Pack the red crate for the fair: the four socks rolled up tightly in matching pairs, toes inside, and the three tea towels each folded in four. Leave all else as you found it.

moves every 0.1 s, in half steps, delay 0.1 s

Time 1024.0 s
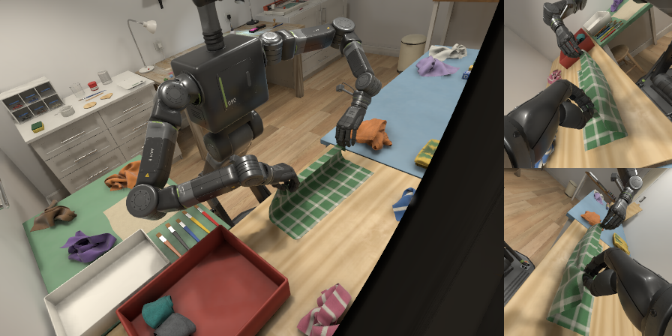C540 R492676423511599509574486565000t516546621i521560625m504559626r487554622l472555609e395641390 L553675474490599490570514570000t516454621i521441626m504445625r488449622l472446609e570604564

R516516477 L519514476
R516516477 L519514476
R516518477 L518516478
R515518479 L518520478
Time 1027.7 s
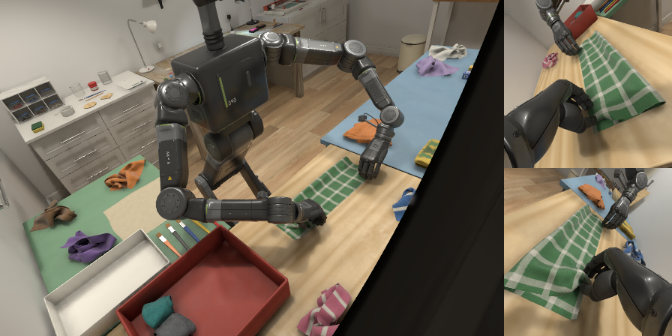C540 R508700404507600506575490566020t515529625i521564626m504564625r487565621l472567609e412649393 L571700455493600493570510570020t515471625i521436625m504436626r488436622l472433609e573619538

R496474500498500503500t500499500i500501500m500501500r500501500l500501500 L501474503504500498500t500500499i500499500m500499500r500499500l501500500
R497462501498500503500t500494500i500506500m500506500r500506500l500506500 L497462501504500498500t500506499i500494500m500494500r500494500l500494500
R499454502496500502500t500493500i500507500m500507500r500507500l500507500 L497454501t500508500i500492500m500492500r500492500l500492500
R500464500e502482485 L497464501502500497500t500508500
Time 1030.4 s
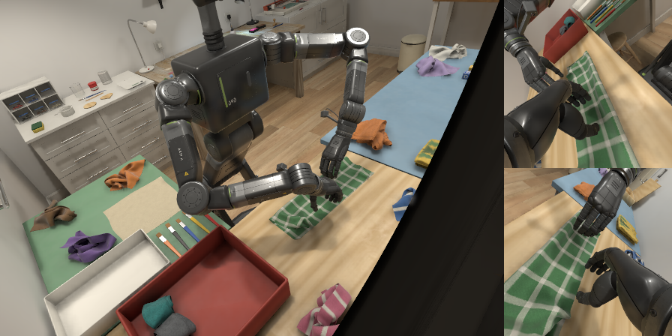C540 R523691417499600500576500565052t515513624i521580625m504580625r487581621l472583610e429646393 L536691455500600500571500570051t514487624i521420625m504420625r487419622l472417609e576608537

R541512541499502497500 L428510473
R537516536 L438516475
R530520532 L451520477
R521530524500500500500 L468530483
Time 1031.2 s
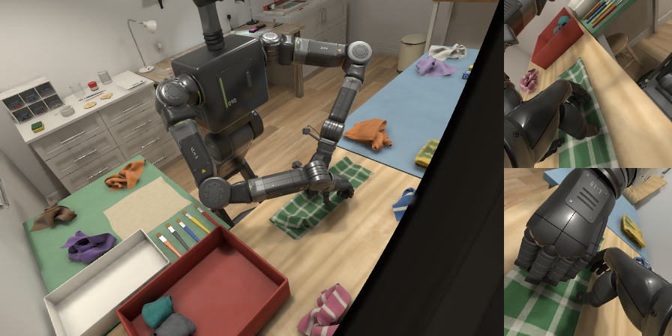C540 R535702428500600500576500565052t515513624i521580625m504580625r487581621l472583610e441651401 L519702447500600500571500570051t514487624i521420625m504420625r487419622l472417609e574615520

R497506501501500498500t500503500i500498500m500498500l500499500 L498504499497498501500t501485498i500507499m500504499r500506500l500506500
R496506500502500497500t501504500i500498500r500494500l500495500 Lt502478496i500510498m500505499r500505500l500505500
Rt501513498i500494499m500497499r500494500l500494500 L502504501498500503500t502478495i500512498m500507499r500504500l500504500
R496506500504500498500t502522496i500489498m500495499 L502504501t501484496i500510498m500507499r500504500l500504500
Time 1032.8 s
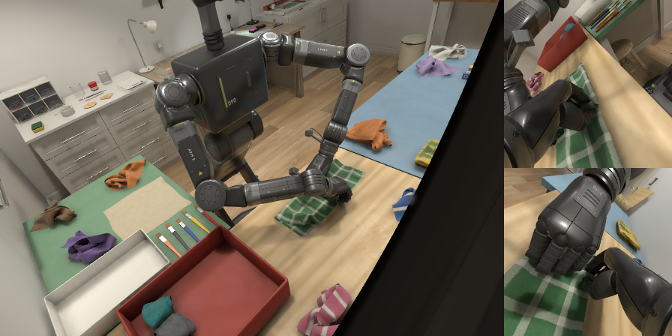C540 R535703428508599506576490564002t517543620i521559624m504562624r487560622l472562610e438654403 L519703447493599493570510570001t516456620i520440624m504439624r487440622l472439609e573618523

R497502498503500499500t500509497i500492498 Lt501491497i500509497m500504499r500502500l500501500
Rr500498500
R497504498500500500500i499492498m500495499l500499500 Ll501501500
Rt500510496i499491497m501494499r500498500l500498500 L499502502500500500500t501490496i500510497m500504499l501502500
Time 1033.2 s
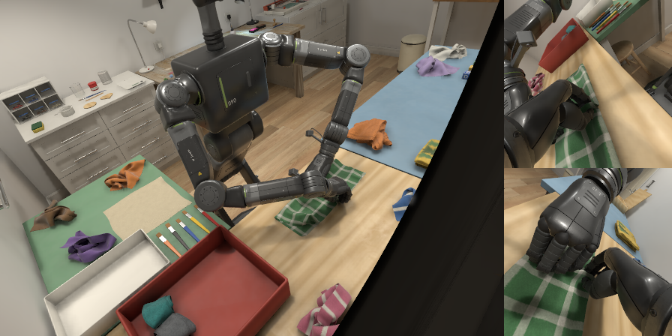C540 R535703428509599508576488564001t517543621i521559624m504561624r487558622l472560610e437654403 L519703447491599491570512570000t516455620i521440624m504440624r487442622l472440609e573619524

Rt500511496i499490497 Lr500501500
Rr500498500 Ll500501500
R497504498l500499500 Lr500502500
R496500500t501512495i500489496m500494498l500499500 L499498502
R496496500r500499500 L499494502
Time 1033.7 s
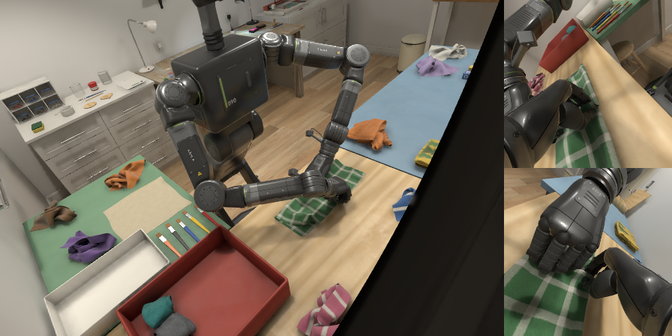C540 R535703428509599508576488564001t517543621i520558625m504560625r487555622l472557610e437654403 L519703447491599491570513570000t517455620i521440625m504441624r487443622l473441609e573619525

R498492499l500499500 L499490502i499511497m500504499l500501500
R498486499t500513495r500499500 L499484502e504484498
R498478499m500495498 L497476501t501489496
R497472501r500499500l500499500 L497470501i500511496m500504498r500501499l500501500
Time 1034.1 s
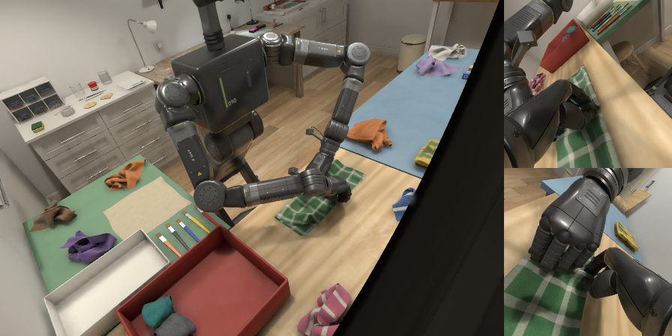C540 R535701428509599508576488564000t517543621i521558625m504558625r487554622l472556610e437654402 L519701447491599492570512570000t516456621i520440625m504442624r487444622l472442609e574617525

R497464501i499488496m500495498 L497464501t501488495i500512496
R497462501 L497462501t501488495m500505498r500502500l500501500
R498472499 L498474499
Rt501514494m500495498r500499500l501499500 L498490499l500501500
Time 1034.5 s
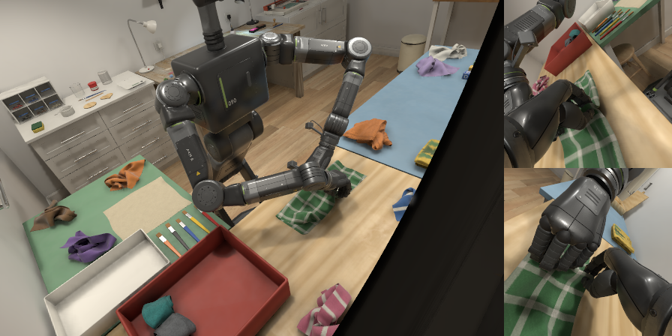C540 R535694428509599508576488564000t517543622i521558625m504557624r487553622l472556610e437652400 L519694447491599491570512570000t517456621i521440625m504442624r487445622l472443609e575613526

Lt501487495
R499498502 L497498501
Ri499487495
Li499513495m501505498
Ll500501500
R497496501 L497496501t501487494r500501500
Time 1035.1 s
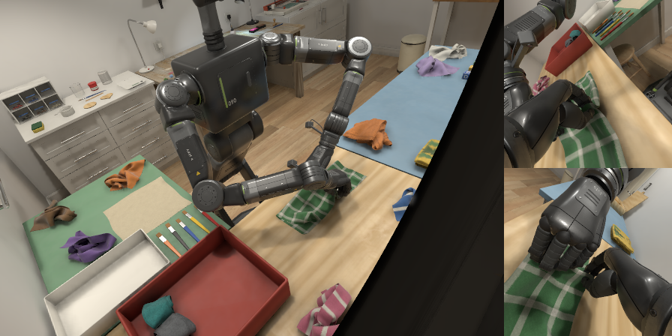C540 R535694428509599508576488564000t517544622i520559625m503557624r487553622l473555610e437651400 L519693447491599491570512570000t517455621i521440626m504442625r487446622l472444609e575613526

R498488499 L497488501
R498476499 L497476501
R498462499 L497464501
R497454501 L497454501
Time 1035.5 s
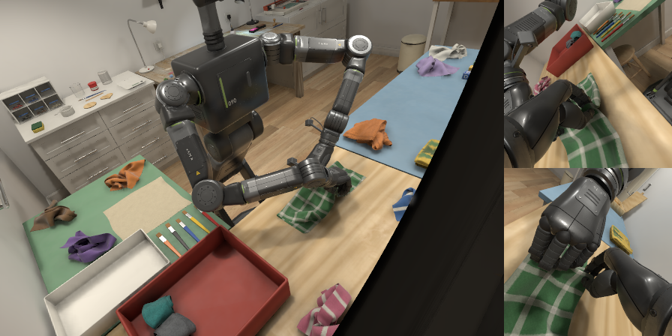C540 R535690428509599508576488564000t517544622i520559625m503557624r487553622l473555610e437651399 L519690447491599492570512570000t517455621i521440626m505442625r487446622l472445609e575612527

R497446501 L497446501
R497444501 L497444501e505466508
R498442499 L497440501
R498442499 L497442501
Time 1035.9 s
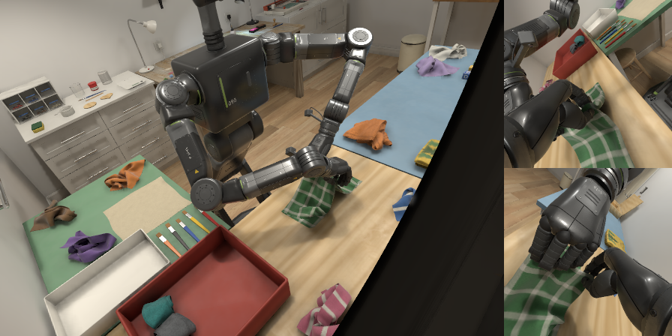C540 R535679428509599508576488564000t517544622i520559625m503557624r487553622l473555610e438647397 L519679447491599491570512570000t517455621i521440626m505442625r487446622l472445609e576606529

R497442501501500498500 L497442501499500502500
R497440501502500497500 L499442502
R497442501502500497500e503476483 L499442502498500503500
R497440501502500497500 L497440501496500502500
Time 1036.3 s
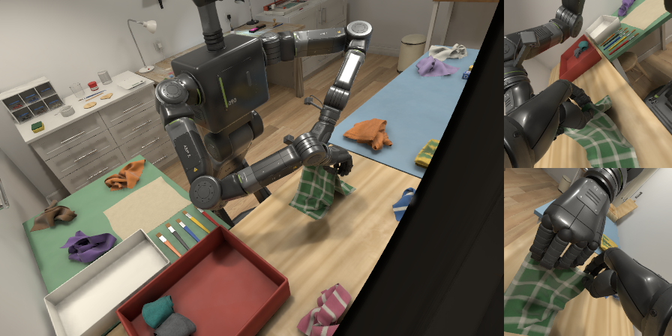C540 R535667428511599508576486564000t517544622i520559625m503557624r487553622l473555610e439643394 L519667447490599491570513570000t517455621i521440626m505442625r487446622l472445609e577600532

R497442498504500498500 L497442501496500502500
R497442498504500498500 L498440499e499474509
R497442498503504495500 L497444501498502503500e500478512
R497442498503508495500 L498442499497502505500e501480514
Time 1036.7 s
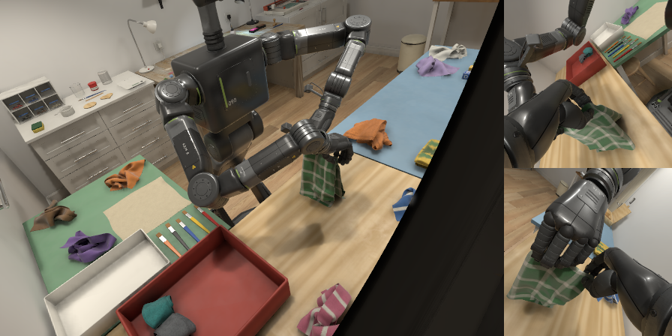C540 R535655428513599511576483563000t517544622i520559625m503557624r487553622l473555610e440638391 L519655447489599488570516570000t517455621i521440626m505442625r487446622l472445609e577596535

R491444495503512495500 L498444499497504505500
R489446491505516496500 L499444497495506504500
R488448486503518495500t501514494 L503450495495508504500
R486454485503518495500 L503456495497506505500
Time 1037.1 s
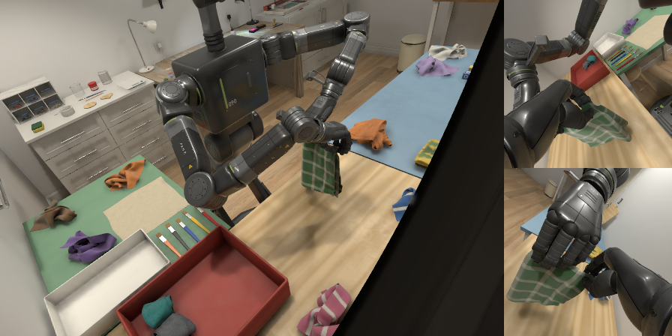C540 R533644426517598512581479555000t517544622i520559625m503557624r487553622l473555610e439635388 L519643446485598485572521567000t517455621i521440626m505442625r487446622l472445609e577593537

R488464486503514495500m501495498 L500466496498504503500
R490476489502508497500 L500474496496504502500
R494486494501504498500 L499484497
L497494501500500500500
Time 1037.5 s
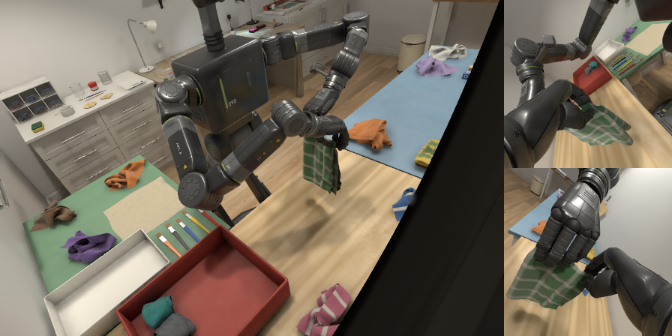C540 R532637423521597512585476547000t517544622i520559625m504557625r487553622l473555610e437633386 L520637445482597484573525563000t517455621i521440626m505442625r487446622l472445609e577593538

hold
hold
hold
hold
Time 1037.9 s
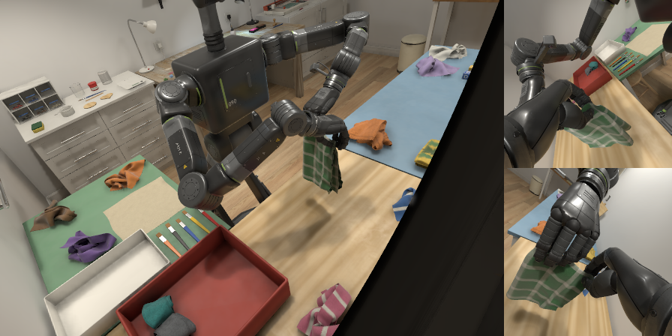C540 R532637423521597512585476547000t517544622i520559625m504557625r487553622l473555610e436633386 L520637445482597484573524564000t517455621i521440626m505442625r487446622l472445609e577592538

hold
R496498500
hold
hold
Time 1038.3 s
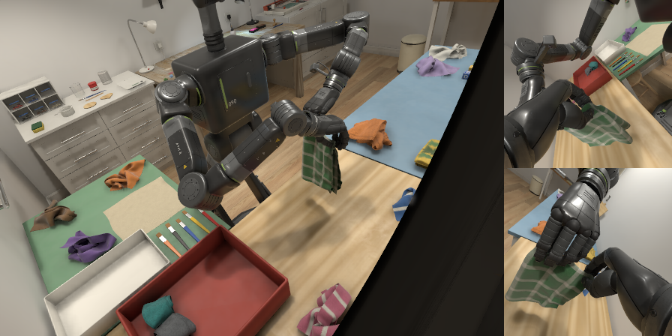C540 R531637423521597512585476547000t517544622i520559625m504557625r487553622l473555610e436633386 L520637445482597484573524564000t517455621i521440626m505442625r487446622l472445609e577592538

hold
hold
hold
hold
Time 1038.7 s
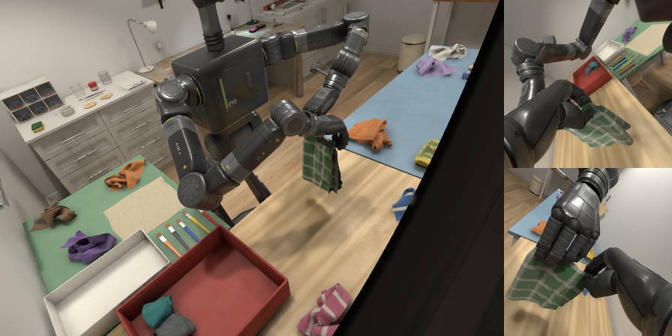C540 R531637423521597512585476547000t517544622i520559625m504557625r487553622l473555610e436633386 L520637445482597484573524564000t517455621i521440626m505442625r487446622l472445609e577592538

hold
hold
hold
hold
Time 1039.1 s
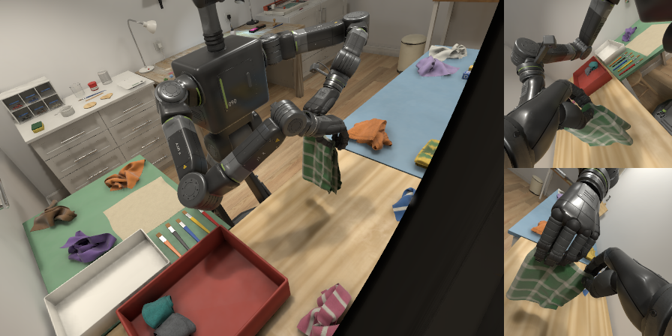C540 R531637423521597512585476547000t517544622i520559625m504557625r487553622l473555610e436633386 L520637445482597484573524564000t517455621i521440626m505442625r487446622l472445609e577592538

hold
hold
hold
hold
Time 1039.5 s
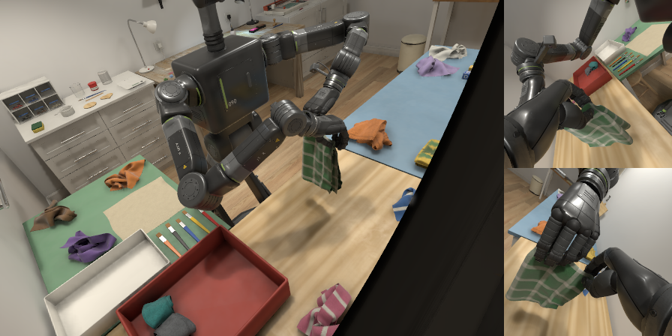C540 R531637423521597512585476547000t517544622i520559625m504557625r487553622l473555610e436633386 L520637445482597484573524564000t517455621i521440626m505442625r487446622l472445609e577592538

hold
hold
hold
hold
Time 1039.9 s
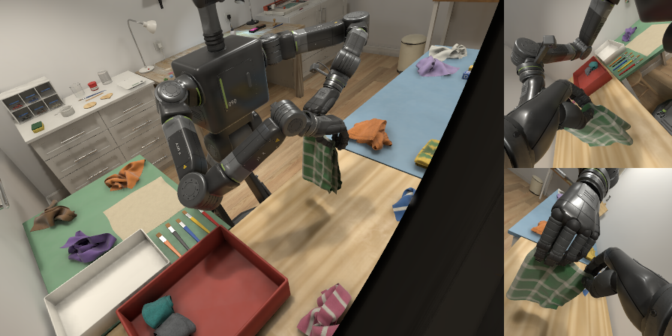C540 R531637423521597512585476547000t517544622i520559625m504557625r487553622l473555610e436633386 L520637445482597484573524564000t517455621i521440626m505442625r487446622l472445609e577592538

hold
hold
B500500497
B500500489
B500500476
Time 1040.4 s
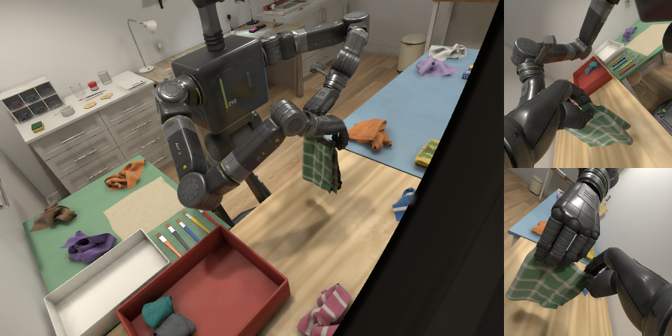C540 R531637423521597512585476547000t517544622i520559625m504557625r487553622l473555610e436633386 L520637445482597484573524563000t517455621i521440626m505442625r487446622l472445609e577592537

B500500463
B500500451
B500500441
L497498501 B500500433
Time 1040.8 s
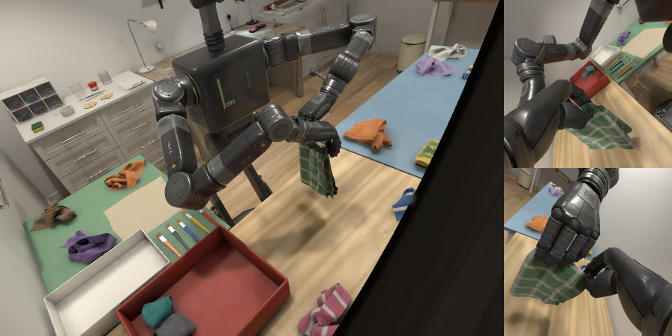C540 R523637415522597509589476538000t517544622i520559625m504557625r487553622l473555610e425633388 L514637438480597486580524556000t517455621i521440626m505442624r487446622l472445609e580593524

B500500428
B500500425
B500500425
B500500427
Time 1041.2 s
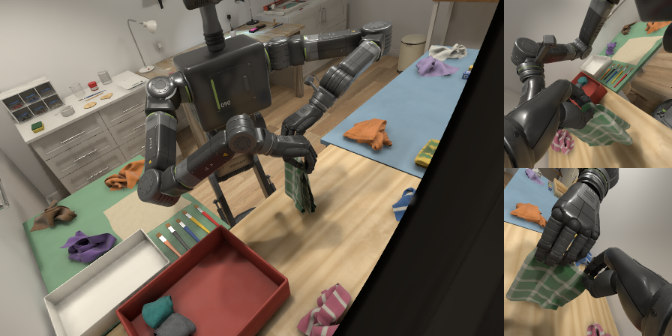C540 R504637402524597504595476518000t516544622i520559625m504557625r487553622l473555610e402633397 L500637426478597491590524537000t517455621i521440626m505443624r487446622l472445609e583593496

B500500433
B500500440
B500500450
B500500461
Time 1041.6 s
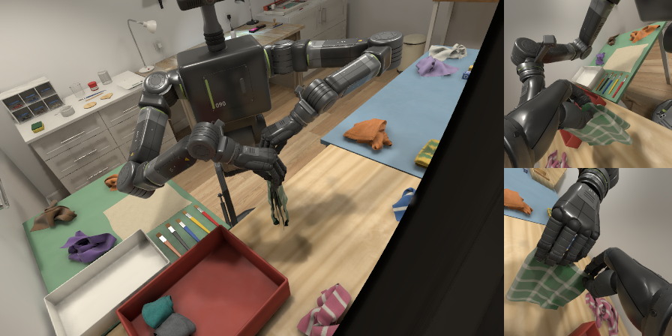C540 R484637393524597499597476498000t516544622i520558625m504557625r487553622l473555610e383633409 L485637418476597495595524518000t517455621i521440625m505443624r487446622l472445609e580593470

B500500474
B500500487
hold
hold
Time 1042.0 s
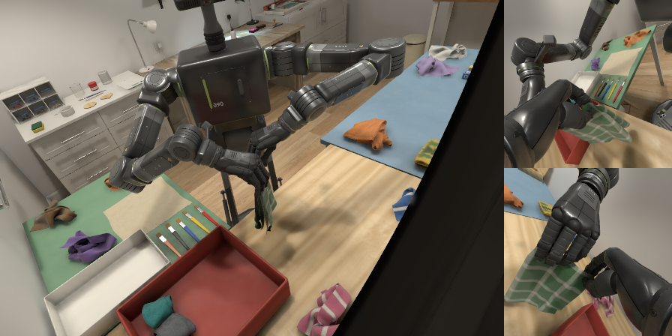C540 R475637391524597497596476490000t516544622i520558625m504557625r487553622l473555610e375633415 L478637416476597497597524510000t517455621i521440625m505443624r487446622l472445609e577592459

B500500500
hold
hold
hold
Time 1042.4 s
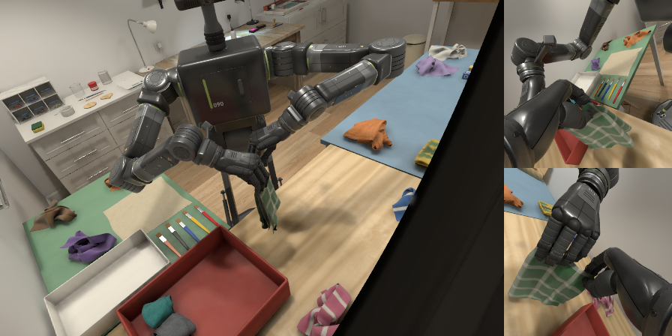C540 R475637391524597497596476490000t516544622i520558625m504557625r487553622l473555610e375633415 L478637416476597497597524510000t517455621i521440625m505443624r487446622l472445609e577593459

hold
hold
hold
hold
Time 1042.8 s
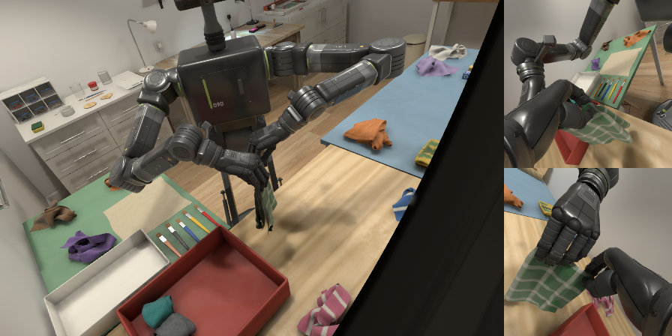C540 R475637391524597497596476490000t516544622i520558625m504557625r487553622l473555610e375633415 L478637415476597497597524510000t517455621i521440625m505443624r487446622l472445609e577593459

hold
hold
hold
hold
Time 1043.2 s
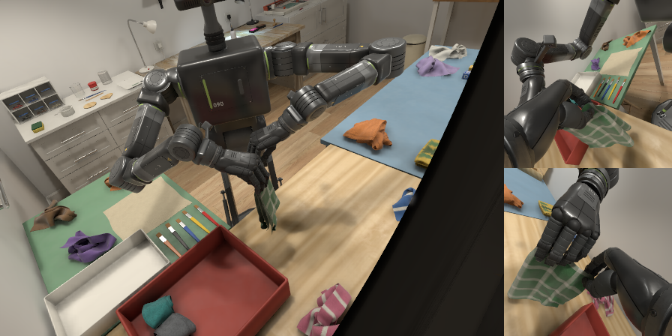C540 R475637391524597497596476490000t516544622i520558625m504557625r487553622l473555610e375633415 L478637415476597497597524510000t517455621i521440625m505443624r487446622l472445609e577593459

hold
hold
hold
hold
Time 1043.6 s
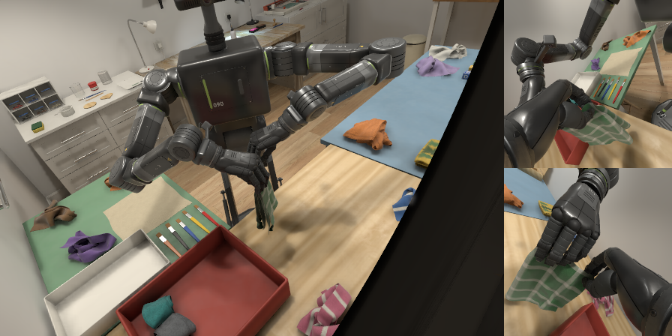C540 R475637391524597497596476490000t516544622i520558625m504557625r487553622l473555610e375633415 L478637415476597497597524510000t517455621i521440625m505443624r487446622l472445609e577593459

hold
hold
hold
hold
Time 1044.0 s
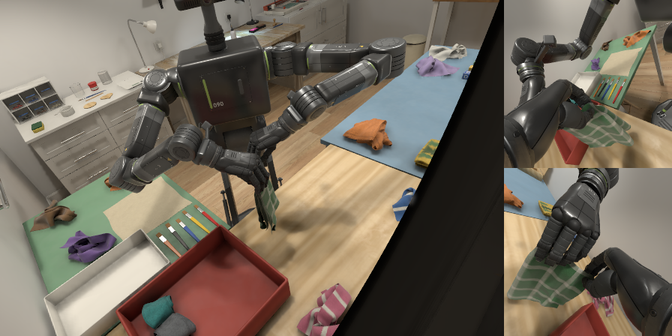C540 R475637391524597497596476490000t516544622i520558625m504557625r487553622l473555610e375633415 L478637415476597497597524510000t517455621i521440625m505443624r487446622l472445609e577593459

hold
hold
hold
hold
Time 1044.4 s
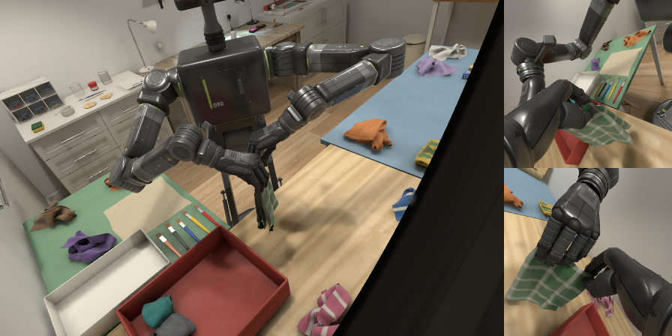C540 R475637391524597497596476490000t516544622i520558625m504557625r487553622l473555610e375633415 L478637415476597497597524510000t517455621i521440625m505443624r487446622l472445609e577593459

hold
hold
hold
R493492491499502497500 L498494492
R489488479499504497500 L496488479499498502500
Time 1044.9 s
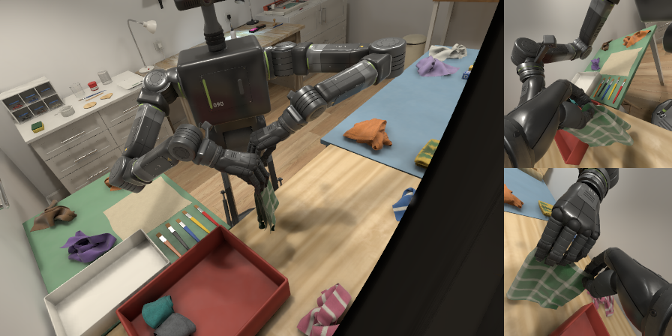C540 R475637391524597497596476490000t516544622i520558625m504557625r487553622l473555610e375633415 L478637415476597497597524510000t517455621i521440625m505443624r487446622l472445609e577593459

R485482467499508497500 L495482466500496504500
R483478459499510497500 L495478455500496504500
R479474453499512495500 L493476449500496504500
R475476448499512495500 L494476445499494506500
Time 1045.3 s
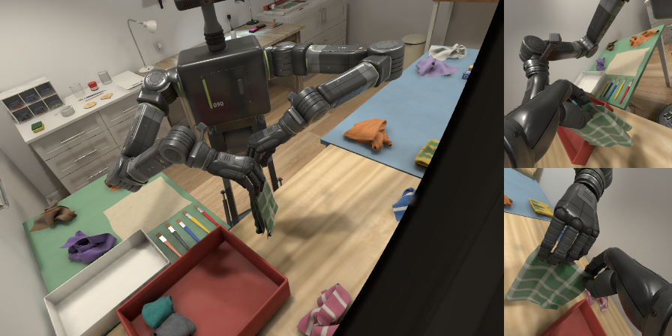C540 R472633383526596495595473484000t516544622i520558625m504557625r487553622l473555610e374631415 L477633407473596497596527512000t517455621i521440625m505443624r487446622l472445609e575593455

R475478448499512495500 L494476445499494506500e482494475
R475480448497514493500 L494478445497496505500
R477482449497514493500 L494482445497496505500
R475486448499514495500 L492488444499494506500
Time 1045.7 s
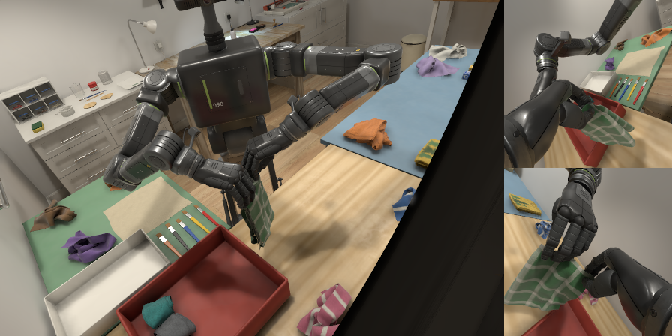C540 R467629371530595492592469475000t516544622i520558625m504557625r487553622l473555610e373629414 L476629394469595495594531515000t517455621i521440625m505443624r487445623l472444610e571593450

R475490448499512495500 L492492444499494506500
R475496448498512496500 L492496444500494504500
R475498448496514495500 L493498442498494503500
R475498448496514495500 L491498441497494505500e472506474
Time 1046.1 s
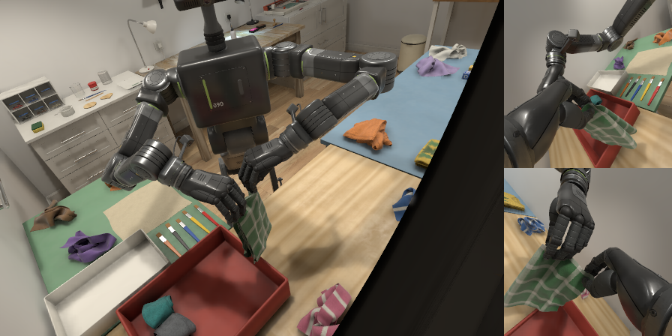C540 R463628360533594488588465468000t516544622i521559625m504557625r487553622l473555610e372628414 L474628381466594494592535518000t517455621i521440625m505443624r487443623l472444610e566595444

R474498450496514495500 L491498441497494505500r501506497
R475498448496516495500l500499500 L491498441498494503500
R474500447498516496500 L491500441500494504500
R474498447498514496500 L491500441499492506500
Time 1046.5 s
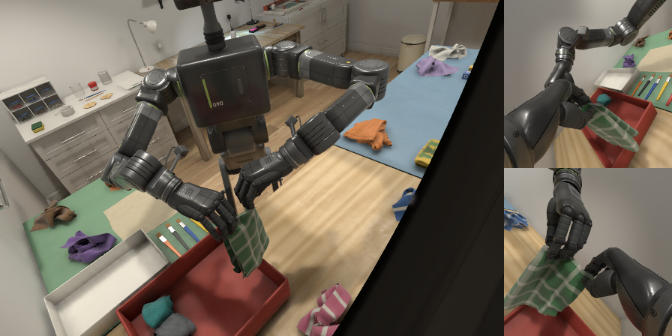C540 R458628348535592483583461459000t516544621i521559625m504557625r487553622l473554610e372628414 L471628368463592491590538521000t517455621i521440625m505443625r487443623l472444610e559597437

R474498450496514495500 L493500442497492505500m500505498
R473498451496514495500 L492498444498492503500e458504473
R473498451498514496500 L491498445498494503500r501507497e454502472
R473500451498516496500r500499500 L489498444498494503500e450502475
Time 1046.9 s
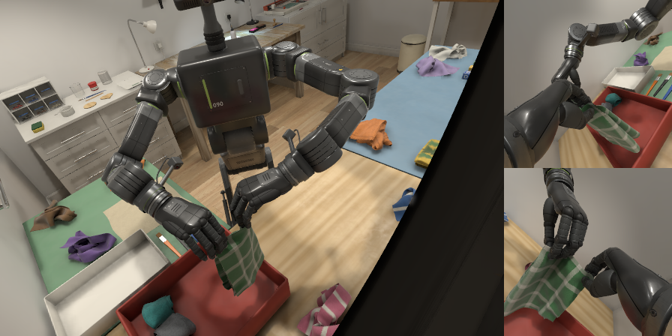C540 R453628337536591478577458452000t517544621i521559626m504556625r487553622l473554610e373627414 L469628355459591489587542525000t517455621i521440625m504442625r487441623l472445609e550599431

R470506449496514495500 L486506445498492503500
R469518451495512497500 L484518446497492501500
R474528458495510497500 L487530455498492499500
R481538470497510498500 L494538468r501508497
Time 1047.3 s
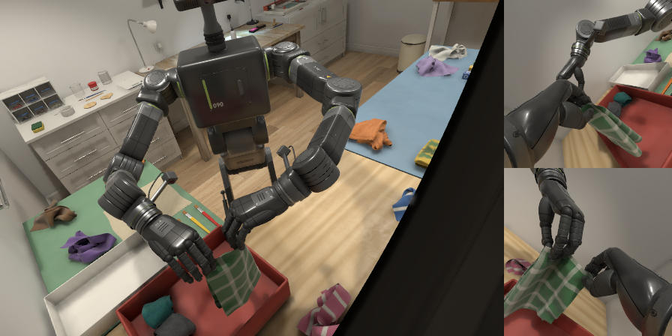C540 R448630326537589473571455446000t518545621i521559626m504555624r487552622l473554610e375627413 L464630343458590487586544527000t517455621i521440625m504442625r487440624l472445609e538601425

R490544485 L500544484
R496546495i500485495 L506546494498496499500
R498540499 L508540498
R497530501 L509530501
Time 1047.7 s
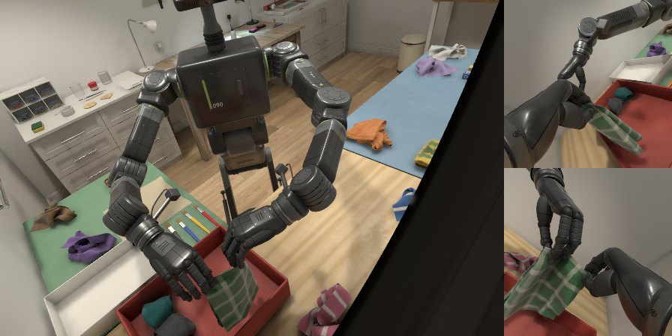C540 R446640323537588471569453444000t518546621i522560626m504555624r487552622l473554610e376631414 L463640340458590486585544528000t517455621i521440625m504442625r488440624l472445609e530606423

R496516502 L508516502
Rt499512495m500497499
hold
hold
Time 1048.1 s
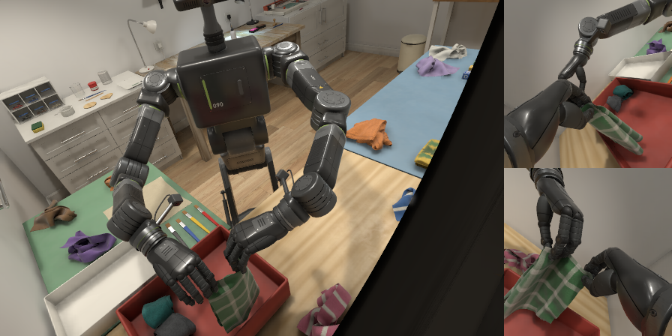C540 R446643323536588471569453444000t518546621i522560626m504554624r487552622l473554610e376633415 L463643339458590486585544529000t517455621i521440625m504442625r488440624l472445609e530608423

Rt499513495m500496499r500499500l500499500
Rt499513494i498484494
hold
Ri498483494r500499500l500499500
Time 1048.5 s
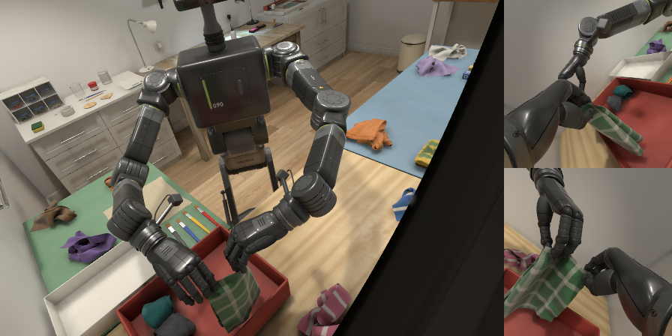C540 R446643323536588471569453444000t518547621i522560626m504553624r487551622l473553610e376633415 L463643339458590486585544529000t517455621i521440625m504442625r488440624l472445609e530608423

hold
hold
Rt499513494
hold
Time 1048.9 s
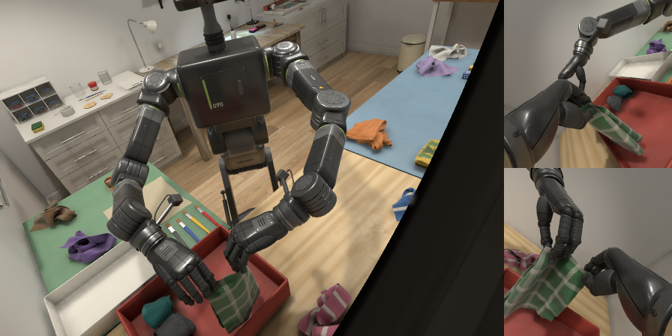C540 R446643323536588471569453444000t518547621i523560626m504553624r487550622l473552610e376633415 L463643339458590486585544529000t517455621i521440625m504442625r488440624l472445609e530608423

hold
Rm501496498
hold
hold
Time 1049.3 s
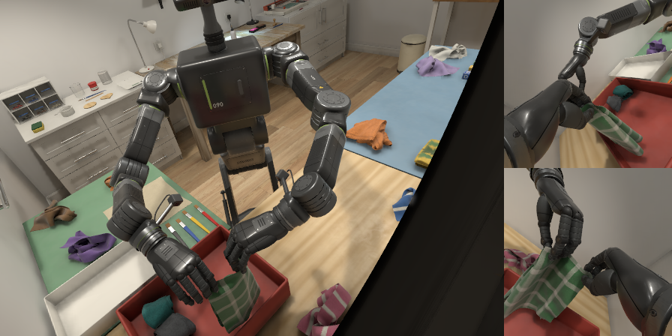C540 R446643323536588471569453444000t519547621i523560627m504553624r487550622l473552610e376633415 L463643339458590486585544529000t517455621i521440625m504442625r488440624l472445609e530608423

R499498502 L508498502497502498500
R499498502500502500500 L508500502493506496500
R502500501 L507500504487510494500
R501502503500502500500 L509500505484514492500
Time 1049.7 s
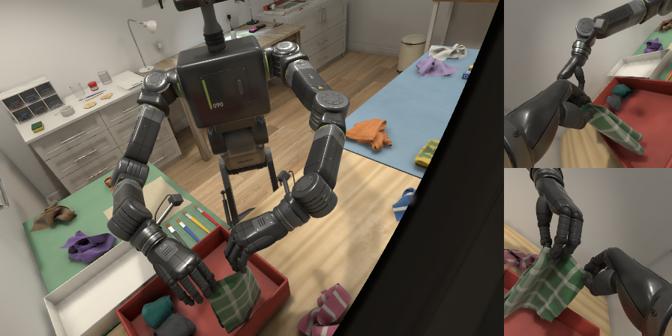C540 R446643323536588471568453444000t519547621i523560626m504553624r487550622l473552610e376633415 L464643339459590485587543524000t517455621i521440625m504442625r488440624l472445609e529608423

R502502504500504500500 L511500504482516491500r500507497
R502502504 L510500503480518490500
R505502503 L509500505480520490500
R505502503499502502500 L509500505480520490500
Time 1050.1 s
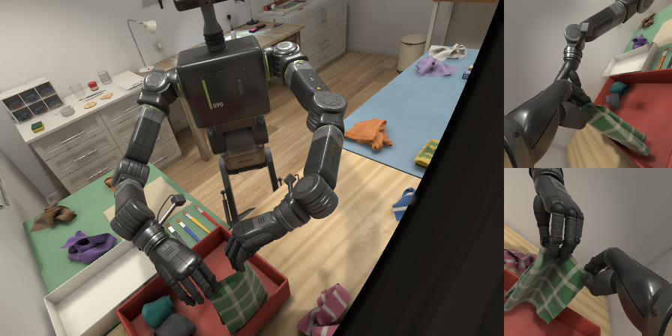C540 R447644323536588470567453443000t519547621i523560626m504553624r487550622l473552610e376633415 L465644339462590478591540507000t517455621i521440625m504442625r487442623l472445609e527608423

R505502503499504502500 L509500505480520490500
R505502503500504500500 L509500505479518492500
R507502504 L509500505479518492500e490490497
R507502504500502500500 L509502505480520490500e486488496
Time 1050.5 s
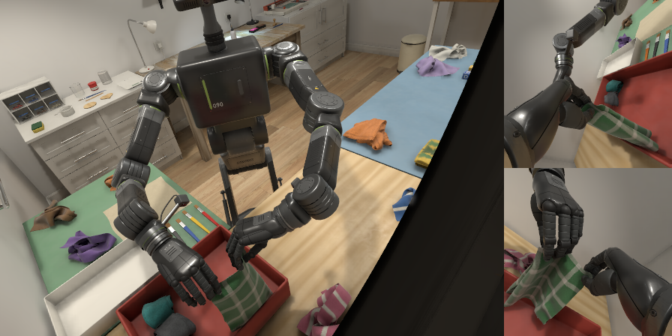C540 R448645323535588469566453441000t519546621i523560626m504553624r487550622l473552610e376634415 L466645339464588470593534488000t517455621i521440625m504443625r487443622l472445609e525608422

L507500504482518491500
R504502505500502500500 L504502505485516493500
R504498505 L504496505487512494500
R504500505500502500500 L503498507490510497500
